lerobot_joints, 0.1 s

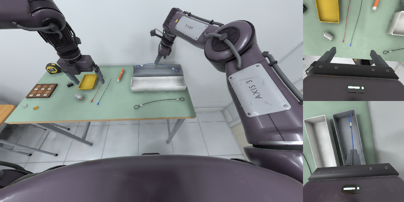R joints 105 -1 -139 31 -44 63 66, 706 -54 891, 5 37 -93, 99 -11 1, 1. L joints -34 140 37 102 -71 36 139, 485 281 947, 0 0 -100, 0 -100 0, 110. Torso joints 592. Camera 128 -1 1292, 56 -2 -83, -3 -100 0
{"right_j1.pos": 105.4, "right_j2.pos": -1.3, "right_j3.pos": -139.0, "right_j4.pos": 31.5, "right_j5.pos": -43.7, "right_j6.pos": 63.3, "right_j7.pos": 65.9, "right_grip.pos": 1, "left_j1.pos": -34.3, "left_j2.pos": 139.8, "left_j3.pos": 37.5, "left_j4.pos": 102.4, "left_j5.pos": -71.4, "left_j6.pos": 36.1, "left_j7.pos": 139.0, "left_grip.pos": 100, "t1.pos": 592.5}

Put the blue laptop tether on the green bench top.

{"right_j1.pos": 107.7, "right_j2.pos": -2.4, "right_j3.pos": -140.9, "right_j4.pos": 30.1, "right_j5.pos": -44.2, "right_j6.pos": 67.2, "right_j7.pos": 66.4, "right_grip.pos": 0, "left_j1.pos": -34.4, "left_j2.pos": 139.9, "left_j3.pos": 37.5, "left_j4.pos": 102.3, "left_j5.pos": -71.4, "left_j6.pos": 36.1, "left_j7.pos": 139.0, "left_grip.pos": 100, "t1.pos": 592.3}
